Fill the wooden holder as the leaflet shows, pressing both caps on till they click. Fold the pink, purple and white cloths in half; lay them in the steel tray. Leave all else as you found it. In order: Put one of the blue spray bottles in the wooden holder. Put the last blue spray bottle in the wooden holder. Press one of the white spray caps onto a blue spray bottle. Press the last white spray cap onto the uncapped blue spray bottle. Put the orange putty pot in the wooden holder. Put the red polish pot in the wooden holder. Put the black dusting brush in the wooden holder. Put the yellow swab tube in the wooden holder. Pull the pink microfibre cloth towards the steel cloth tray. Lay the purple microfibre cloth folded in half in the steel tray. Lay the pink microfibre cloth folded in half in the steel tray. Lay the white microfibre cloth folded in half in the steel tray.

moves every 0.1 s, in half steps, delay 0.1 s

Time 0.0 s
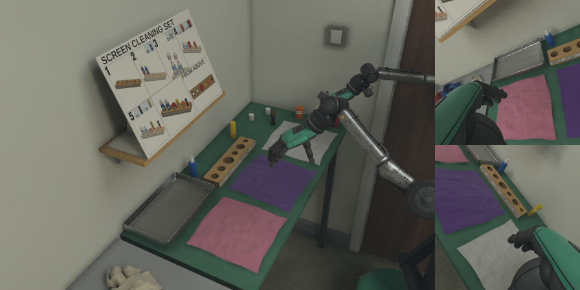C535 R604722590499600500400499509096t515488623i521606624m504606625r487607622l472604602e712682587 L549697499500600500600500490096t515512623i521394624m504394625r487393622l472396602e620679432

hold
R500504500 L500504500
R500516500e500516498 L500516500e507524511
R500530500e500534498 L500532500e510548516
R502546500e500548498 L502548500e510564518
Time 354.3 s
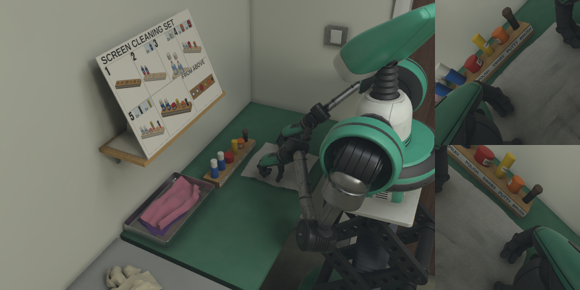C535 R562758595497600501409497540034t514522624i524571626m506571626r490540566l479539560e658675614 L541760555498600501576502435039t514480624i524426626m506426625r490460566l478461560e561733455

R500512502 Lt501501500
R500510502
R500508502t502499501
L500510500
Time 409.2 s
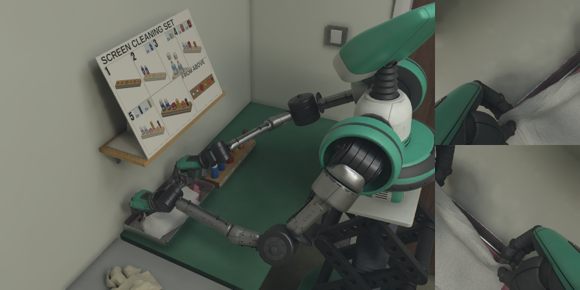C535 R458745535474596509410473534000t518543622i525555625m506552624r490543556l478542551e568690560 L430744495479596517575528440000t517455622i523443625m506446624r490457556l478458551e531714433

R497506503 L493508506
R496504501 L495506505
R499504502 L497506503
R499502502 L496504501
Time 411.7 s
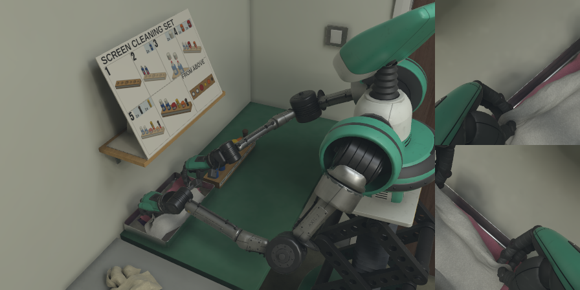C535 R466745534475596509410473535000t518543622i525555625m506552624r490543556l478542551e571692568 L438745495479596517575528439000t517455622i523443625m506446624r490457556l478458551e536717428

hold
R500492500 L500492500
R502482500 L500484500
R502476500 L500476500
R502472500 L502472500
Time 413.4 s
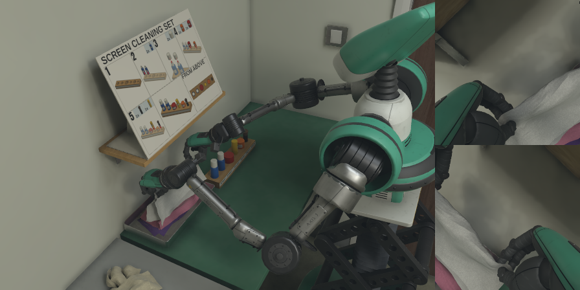C535 R472718531479597508409477535000t518543622i525555625m506552624r490543556l478542551e570681576 L445719491482597514576523439000t517455622i523443625m506446624r490457556l478458551e533711422

R545490481495500487500 L546488479494500491500
R549496480495500487500 L552492477491500490500
R551510482495500487500 L553502479491500490500
R550522486495500487500 L550512484491500490500
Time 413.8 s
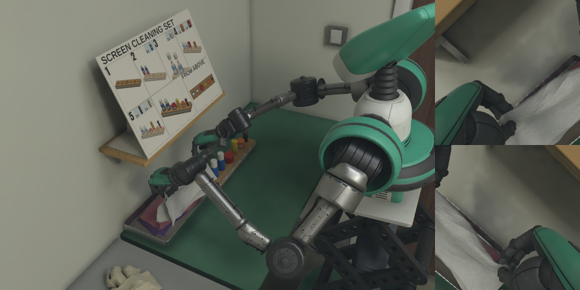C535 R480716528486599506408485535000t518543622i525555625m506552624r490543556l478542551e571682577 L454717487487599510577516438000t517455622i523443625m506446624r490457556l478458551e535710417

R548532493495500489500 L549522488491500490500
R542536496495500489500 L546530493491500490500
R535540502497500488500e513514513 L543534500493500489500
R533542500498500490500e513512511 L538532503493500489500
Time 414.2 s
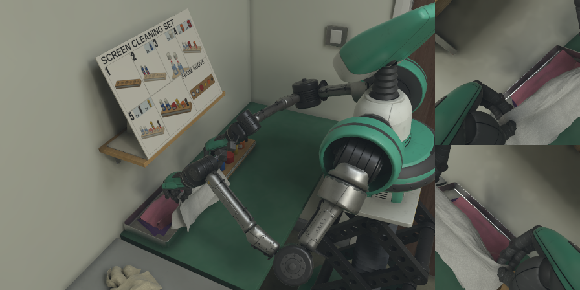C535 R490722526494600502407494536000t518543622i525555625m506552624r490543556l478542551e574686580 L464721485494600504578507438000t517455622i523443625m506446624r490457556l478458551e539711413

R533538500498500492500 L539528501494502491500
R538534495 L542524496
R545528489 L547520491
R548524485 L549514488
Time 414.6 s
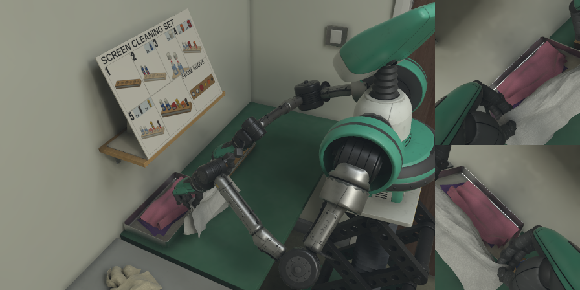C535 R497730526500600501407499536000t518543622i525555625m506553624r490543556l478542551e577689582 L473727485499600500578500437000t517455622i523443625m506446624r490457556l478458551e543712411

R547522483 L548512485
R544520486 L546514485
R541520484 L542514486500500498500
R538516485e507508504 L540512486
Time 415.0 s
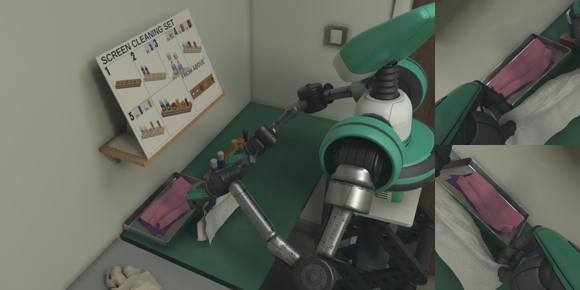C535 R508736522499600501407499536000t518543622i525555625m506552624r490543556l478542551e581694584 L484731481499600500578501437000t517455622i523443625m506446624r490457556l478458551e553714405

R536516485 L536510485
R532514486 L534510486
R528512487 L528508487
R524510488 L524506488
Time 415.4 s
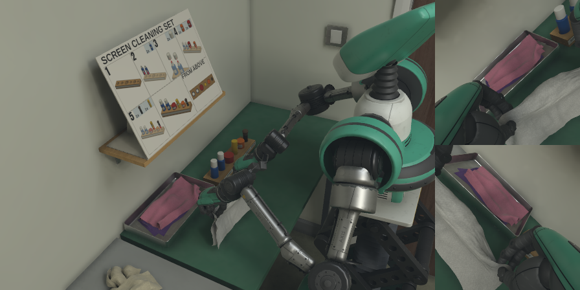C535 R514739520499600501407499536000t518543622i525555625m506552624r490543556l478542551e582695585 L490733479500600500578500437000t517455622i523443625m506446624r490457556l478458551e559714402

R522508489 L522506491
R519506492 L520506491
R517506492 L517504492
R513504493 L513504493
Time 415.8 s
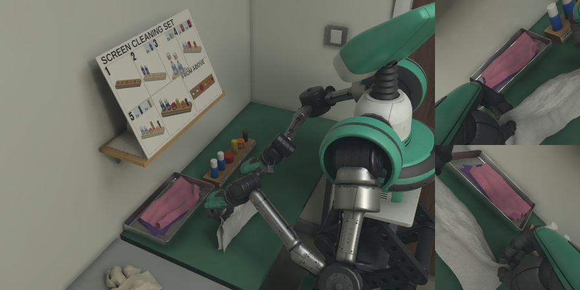C535 R519741517499600501407499536000t518543622i525555625m506552624r490543556l478542551e583697585 L495734477500600500578500437000t517455622i523443625m506446624r490457556l478458551e566714400

R507502494
hold
R500500500
hold
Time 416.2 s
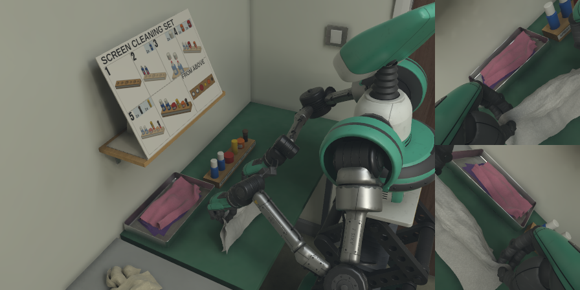C535 R520741516500600501407499536000t518543622i525555625m506552624r490543556l478542551e583698584 L497735476500600500578500437000t517455622i523443625m506446624r490457556l478458551e567714400

hold
hold
hold
hold
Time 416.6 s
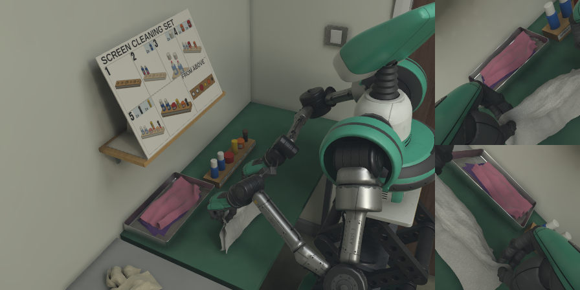C535 R520741517500600501407499536000t518543622i525555625m506552624r490543556l478542551e583698584 L496735476500600500578500437000t517455622i523443625m506446624r490457556l478458551e567714400

hold
R504502499500500498500 L502498500
R505504497 L504496499
R509504496497500497500 L506496499500498500500
R511506495497500495500 L505496497
R511508495496500493500 L507496496
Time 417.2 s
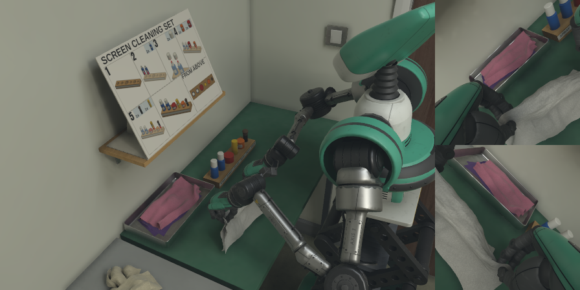C535 R522742516502600499407502536000t518543622i525555625m506553624r490543556l478542551e583698584 L497734476500600500578500438000t517455622i523443625m506446624r490457556l478458551e567714400

R511512493497500495500 L508498498
R510514491499500494500 L510498500
R510514491499500496500 L510498500
R509516494e500502498 L508500500
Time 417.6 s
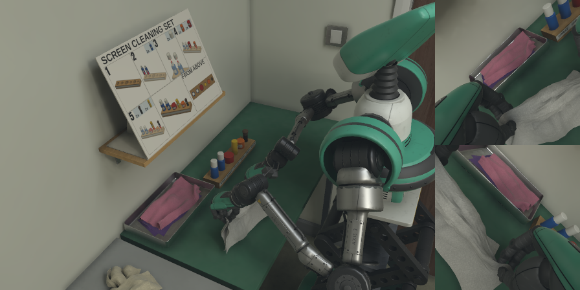C535 R524745514506600498407506536000t518543622i525555625m506553624r490543556l478542551e584700583 L499734475500600500578500438000t517455622i523443625m506446624r490457556l478458551e569714399

R505518497 L506500501
R502518500 L505502503
R500518500500500502500 L503502503
R502518500501500504500 L501504504
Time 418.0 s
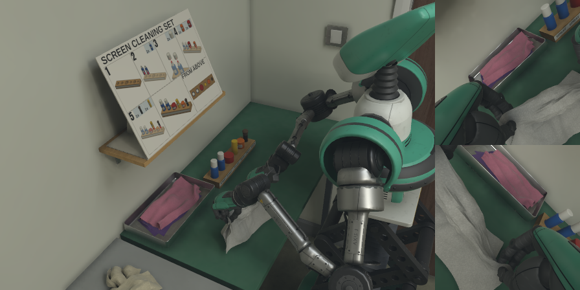C535 R525749514506600498407506536000t518543622i525555625m506553624r490543556l478542551e584701583 L500734476500600500578500438000t517455622i523443625m506446624r490457556l478458551e570714399

R502518500 L501504504
R500514500500500502500 L503506503
R500510500502500501500
R500506500 L500502502
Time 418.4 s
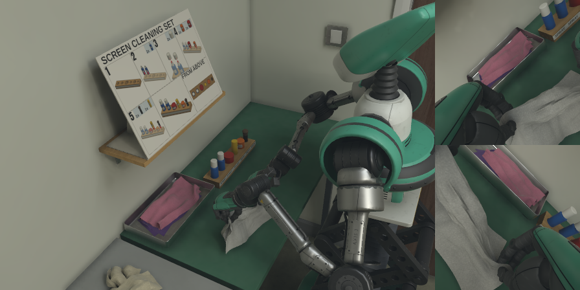C535 R525752514504600498407504536000t518543622i525555625m506553624r490543556l478542551e585702583 L501735477500600500578500438000t517455622i523443625m506446624r490457556l478458551e570715399

hold
hold
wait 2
R500500500500502502500
R500500500500504502500t499509497i498494498m500497498r500499502l500499501
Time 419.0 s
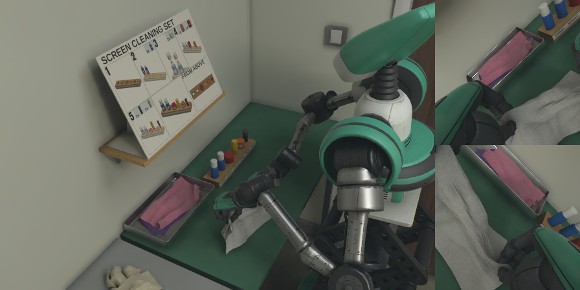C535 R525752514503600499407503536000t518543622i525555625m506553624r490543556l478542551e585702582 L501736477500600500578500438000t517455622i523443625m506446624r490457556l478458551e570715399

R500500498500504502500t498495501i499504500m500506501r500499504l501498505
Rt497492502r500498508l500499505
R500500498500500502500t497485502i499510500m500512501r500499505l501498507
R500500498t499492502i500504501m500505501
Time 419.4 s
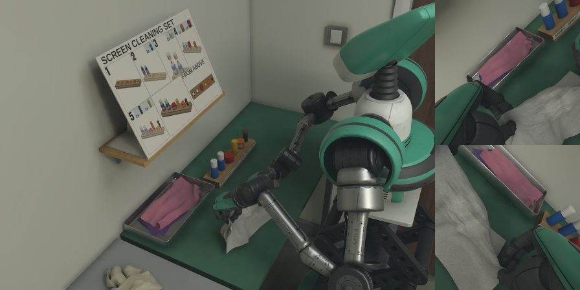C535 R525752513502600499407502538005t516538623i524558625m506558625r490541562l478540555e585702582 L500736477500600500578500438000t517455622i523443625m506446624r490457556l478458551e570715399

Rt500491501i500507501m500507501r500500502
R498500499500500502500t500497500i500502500m500502500r500500502
Rt500493500i500508500m500507500r500500502
R498498499t500499500i500501500m500501500
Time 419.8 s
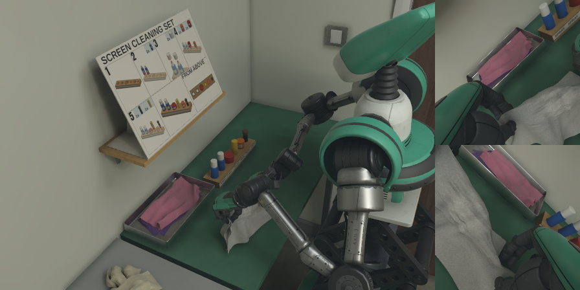C535 R524752513501600499407501537023t515527624i524566625m506566625r490541565l479539559e585703582 L500736477500600500578500438000t517455622i523443625m506446624r490457556l478458551e570715399

R498498499t500495500i500506500m500506500r500499501
R498500499500500502500t500498500i500501500m500502500r500499501
R500500498t500493500i500507500m500507500
R500500498t500489500i500511500m500511500
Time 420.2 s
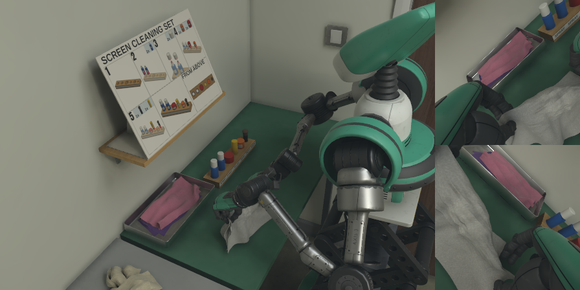C535 R524752513500600500407500537031t515524624i524570625m506570625r490540566l479539559e584703581 L500736477500600500578500438000t517455622i523443625m506446624r490457556l478458551e570715399

Rt500484500i500516500m500515500
Rt500484500i500515500m500515500
hold
hold
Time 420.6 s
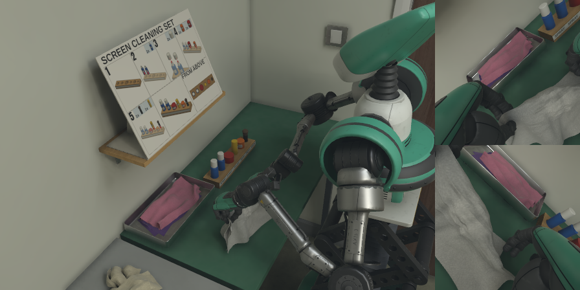C535 R524752513500600500407500537065t515507625i524587626m506587625r490540566l479539559e584703581 L500736477500600500578500438000t517455622i523443625m506446624r490457556l478458551e570715399

hold
hold
R500502498t500499500i500501500m500501500
R499508496
R497512495i500501500m500501500
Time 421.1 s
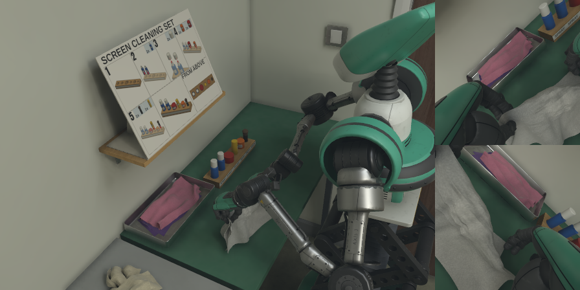C535 R523753512500600500407500537072t515503625i524590626m506590625r490540566l479539559e584703581 L500736477500600500578500438000t517455622i523443625m506446624r490457556l478458551e570715399

R495514495502500501500m500499500
R494514493t501505500i500498500m500497500
R493512489t500502500i500499500m500498500
R493510487t500503500i500499500m500498500
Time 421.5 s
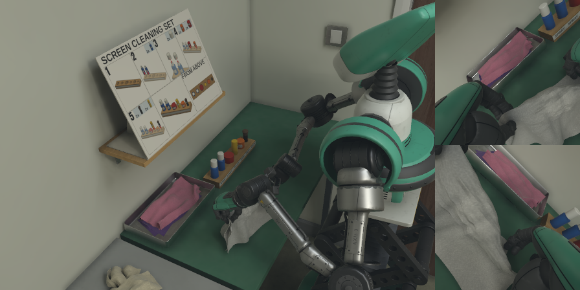C535 R522756511499600501407499537068t515506625i524589626m506588625r490540566l479539559e584704578 L500736477500600500578500438000t517455622i523443625m506446624r490457556l478458551e570715399

R491508488t500510500i500494500m500494499r500500498l500501499
R494506491t500502500i500499500m500498500r500501500l500501500e492496492
R496504493t500499500m500501500r500500501l500500501
Rt500495500r500500501
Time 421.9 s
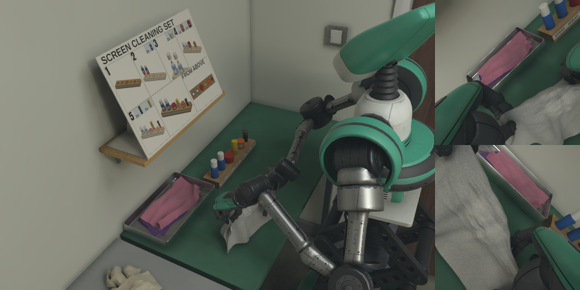C535 R521757509499600501407499537062t515509625i524587626m506585625r490540566l479539559e582704576 L500736477500600500578500438000t517455622i523443625m506446624r490457556l478458551e570715399

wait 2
R500500500
Rt500506500i500498500m500497500r500500499l500500499
Rt500501500i500499500m500498500r499500500
Rt500504500i500498500m500498500r499500500
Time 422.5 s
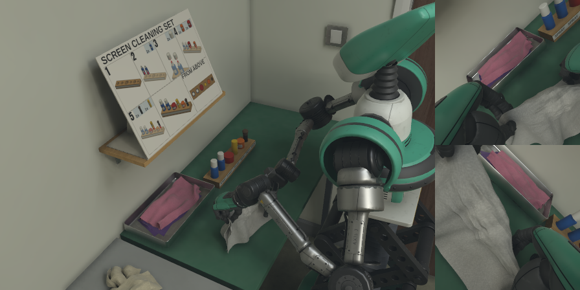C535 R521757508499600501407499537063t515509625i524587626m506586625r490540566l478539559e582704576 L500736477500600500578500438000t517455622i523443625m506446624r490457556l478458551e570715399

Rt501512499i500494500m500494499r500500498l501501498
Rt500501500i500499500m500499500r501500500l501500500
Rt500506500i500496500m500495500r501500499l501500500
Rt499496500i500499500m500500501r500500501l500500501
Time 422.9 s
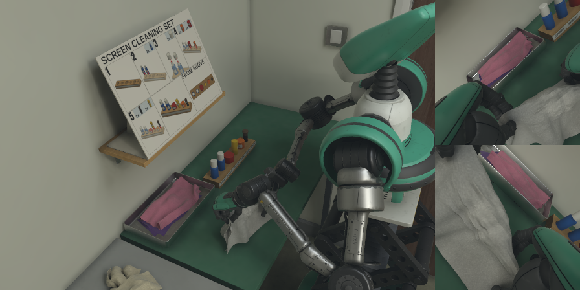C535 R521757508499600501407499537052t515515625i524583626m506581625r490540565l479539559e582704576 L500736477500600500578500438000t517455622i523443625m506446624r490457556l478458551e570715399

Rt500501500i500495500m500496501l500500501
Rt500502500i500499500m500499500
Rt501510499i500496500m500495499r500500499l500500499
Rt500502500i500498500m500498500r500500501l500500501
Rt500506499i500494499m500495499r500500499l500500499
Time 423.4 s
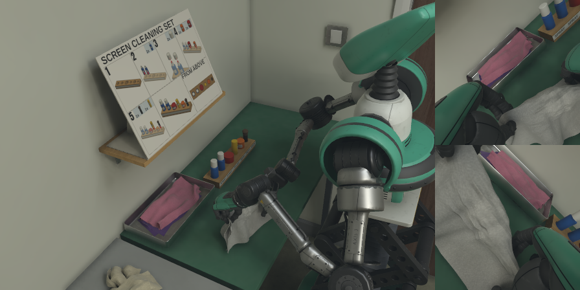C535 R521757508499600501407499537044t516519624i524579626m506578625r490540565l479539559e582704576 L500736477500600500578500438000t517455622i523443625m506446624r490457556l478458551e570715399

Rt499498500i500498499m500499500r500500501l500500501
Rt499500500i500499500
Rt500505499i500497500m500497500r500500499l501500500
Rt500501500i500499500m500498500r500500501
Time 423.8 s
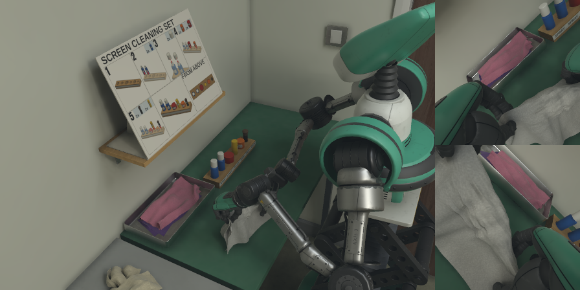C535 R521757508499600501407499537041t515520624i524576625m506576625r490540566l478539560e582704576 L500736477500600500578500438000t517455622i523443625m506446624r490457556l478458551e570715399

Rt500503500i500499500r499500500
Rt501509498i500495499m500496499r500500498l500500498
Rt500500501i500500501m500499500r500501500l500500501
Rt500505500i500497500m500497500r500500499l500500499
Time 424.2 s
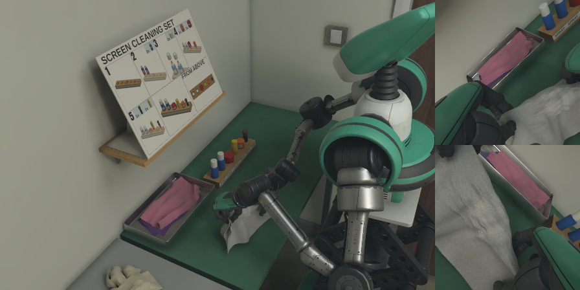C535 R521757508499600501407499537030t516527623i524572625m506572624r490540565l479539558e582704576 L500736477500600500578500438000t517455622i523443625m506446624r490457556l478458551e570715399

Rt499497501i500500501m500500501r500500502l500500501
Rt500501500i500498500r500500501
Rt501509498i499494499m500496499r500500499l500500499
Rt500501500i500498500m500499500r500500501l500500501
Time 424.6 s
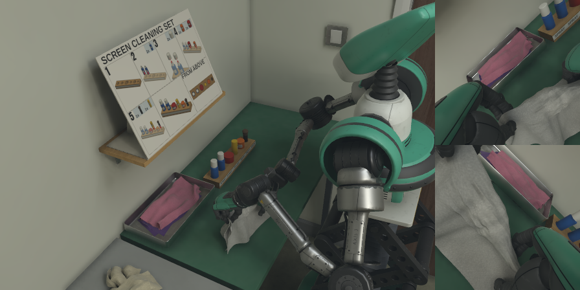C535 R521757508499600501407499537031t515526624i524572626m506571625r490540566l479539559e582704576 L500736477500600500578500438000t517455622i523443625m506446624r490457556l478458551e570715399

Rt500497500m500499500r500500501
Rr500500501
Rt500496501
hold
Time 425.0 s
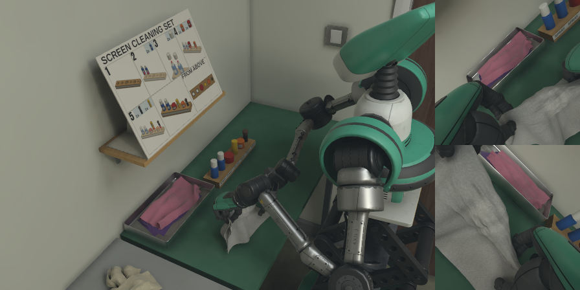C535 R521757508499600501407499537030t515525624i524569626m506570625r490540566l478539560e582704576 L500736477500600500578500438000t517455622i523443625m506446624r490457556l478458551e570715399

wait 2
R500502500
R500506498
R500508498
R498508499
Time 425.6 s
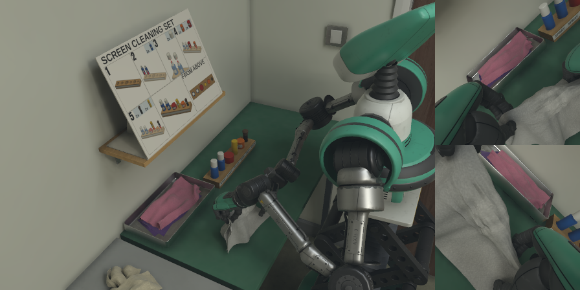C535 R521758508499600501407499537030t515524625i524569626m506570625r490540566l478539560e582704576 L500736477500600500578500438000t517455622i523443625m506446624r490457556l478458551e570715399

hold
R500506498
hold
R500504498
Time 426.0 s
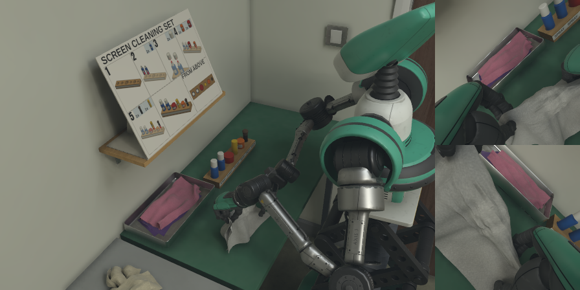C535 R520758508499600501407499538031t514524625i523569625m506570625r490540566l478539560e582704576 L501736477500600500578500438000t517455622i523443625m506446624r490457556l478458551e570715399

Ri501501500
hold
R500502500
Rt502501499
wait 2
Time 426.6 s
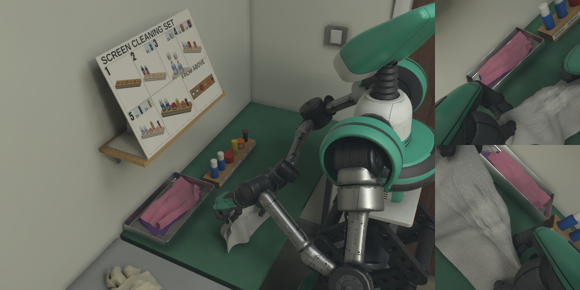C535 R520758508499600501407499537029t516525624i524569625m506569625r490540566l478539560e582704576 L501735477500600500578500438000t517455622i523443625m506446624r490457556l478458551e570715399

Rt501500500
Rt500499501i500502501
Rt500498501i500503501m500502501
Rt499496500i500504500m500503500
Rt499496500m500504500
Rt499496500i500505500
Rm500503500
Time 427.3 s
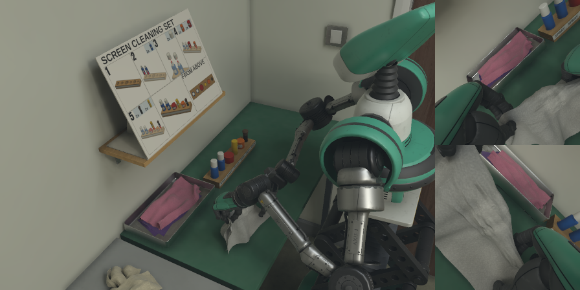C535 R520758508499600501407499537034t515523624i524571625m506572625r490540566l478539560e582704576 L501736477500600500578500438000t517455622i523443625m506446624r490457556l478458551e570715399

Rt500493501i500507501m500506501
R500504500t500493501i500507501
Rt500492500i500507500m500505500
Ri501506500m501504500
Rt500494500i501505500
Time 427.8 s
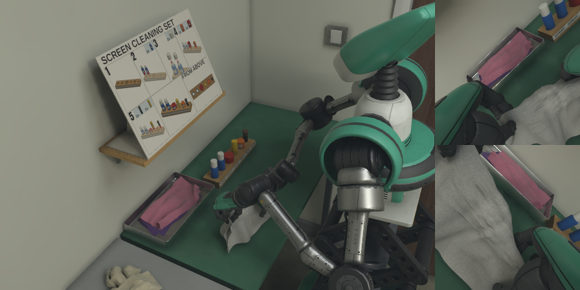C535 R520758508499600501407499537042t515519624i523575625m506576625r490540566l478539560e582704576 L501735477500600500578500438000t517455622i523443625m506446624r490457556l478458551e570715399

hold
Rt500493500i501507500m500505501
Ri500507500
Rt500491500i500510500m500507501
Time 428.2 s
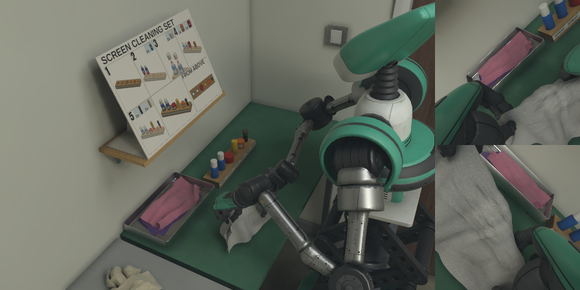C535 R520758508499600501407499537050t515514624i524580625m507578625r490540566l478539560e582704576 L501735477500600500578500438000t517455622i523443625m506446624r490457556l478458551e570715399

Rt500493500m500508501
Rt500492500i500507500m500512501
Ri500503500m500512501
Rt500493500i500501500m500514501
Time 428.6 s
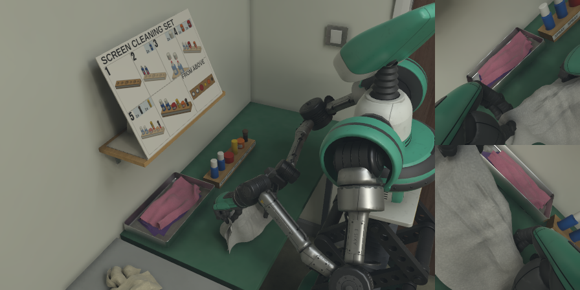C535 R520758508499600501407499537067t515504624i524589625m506583625r490540566l478539560e582704575 L501735477500600500578500438000t517455622i523443625m506446624r490457556l478458551e570715399

Rt500501500i500498500m500513501
Rt500501500i500501500m500516500
Rm500515500
Rt500497500i500504500m500515499
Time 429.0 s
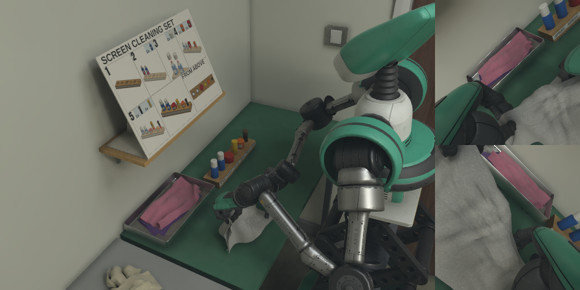C535 R521758508499600501407499537073t515504624i524589625m506593625r490540566l478539560e582704575 L501735477500600500578500438000t517455622i523443625m506446624r490457556l478458551e570715399

Rt500497500m500511500
hold
Ri500501500m500503500
Rt500495500i500504500m500504500
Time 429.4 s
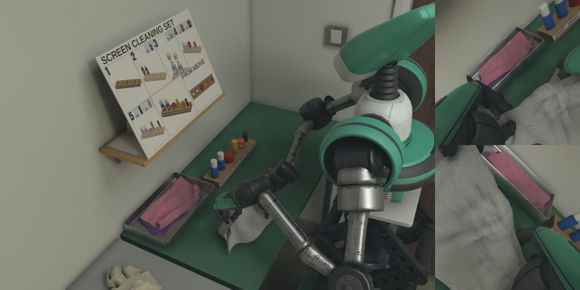C535 R520758508499600501407499537080t515501624i524592625m506601624r490540566l478539560e582704575 L501735477500600500578500438000t517455622i523443625m506446624r490457556l478458551e570715399

Rt500494500
R500504502m500502501
Rm500501501
Rt500496500i500503500m500503501
hold
Rt501494499i500505500m499505500
Rt500498500i500503500
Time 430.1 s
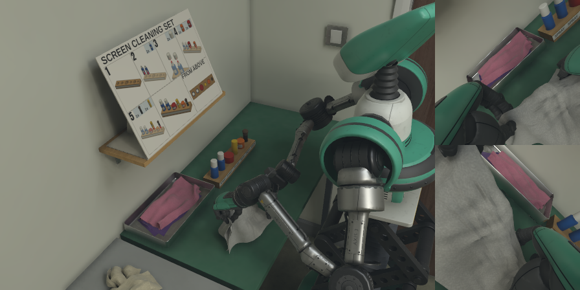C535 R520758508498600501407498537093t515492624i524599625m506601625r490540566l478539560e582704575 L501735477500600500578500438000t517455622i523443625m506446624r490457556l478458551e570715399

Rt500497500i500504500m499508500
Rt500499500m500509500
R499504502
Rm500508500
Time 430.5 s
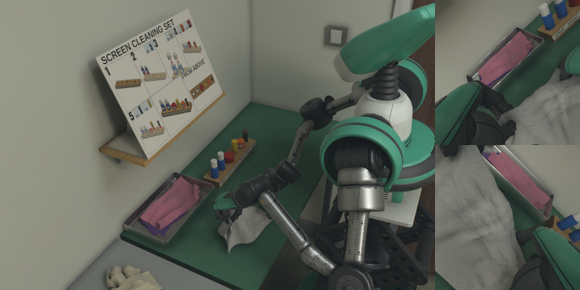C535 R521758508498600501407498537096t515490624i524604625m506604626r490540566l478539560e582704575 L501735477500600500578500438000t517455622i523443625m506446624r490457556l478458551e570715399

hold
Rm500506499
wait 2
R497496503497498497500t500504501i500499500m500503500
R493492506497496495500t500506501i500496500m500496500
R489490507t500506500i500496500m500494500
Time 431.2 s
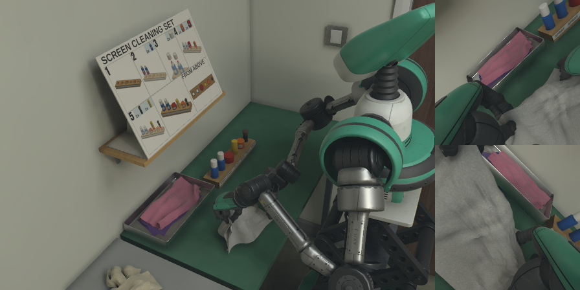C535 R520758508499600500407499537096t515492624i524602625m506609625r490540566l478539560e582704576 L501736477500600500578500438000t517455622i523443625m506446624r490457556l478458551e570715399

R491490506t500505500i500495500m500491500
R495492505t500504500i500495500
R495496505t500505500i500495500m500493500
R493500506t500505500i500495500
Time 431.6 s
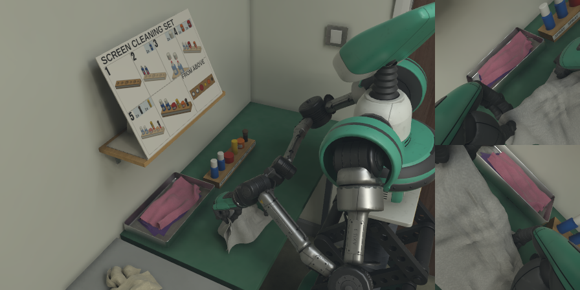C535 R519756509501600500407501536084t515498624i524595625m506599625r490540566l478539560e582703577 L500735477500600500578500438000t517455622i523443625m506446624r490457556l478458551e570715399

R493500506t500505500i500495500m500493500
R495500503t500505500i500495500
R495500503t500505500i500495500m501493500
R495500503t500504500i500495500
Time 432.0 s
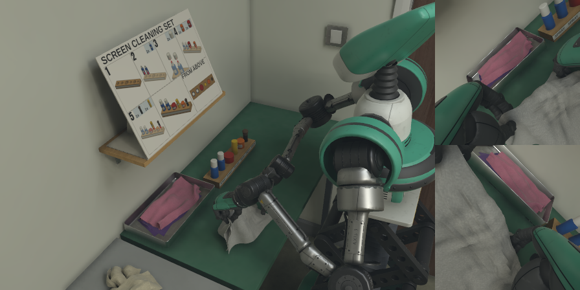C535 R517756510501600500407501536071t515505624i524589625m506592625r490540566l478539560e582703577 L500736477500600500578500438000t517455622i523443625m506446624r490457556l478458551e570715399

R495498505t500504500i500496500m500495500
Rt499500500i500499500m500499500
R499500502t500506500i500497500m500497500r500500499l501500499
Rt500501500i500498500r500500499l501500500
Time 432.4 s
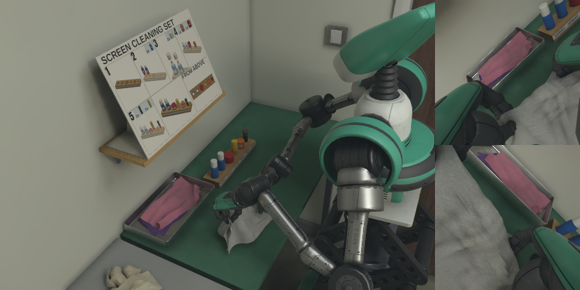C535 R517756511501600500407501536063t515508624i524585625m506587625r490540566l478539560e582703577 L500736477500600500578500438000t517455622i523443625m506446624r490457556l478458551e570715399

R500500500t500504500i500496500m500495500r500500499
Rt500499500i500499500m500499500r500500501
Rt500507500i500497500m500497500r500500499l500500499
Rt500501500i500499500r500500501l499500500
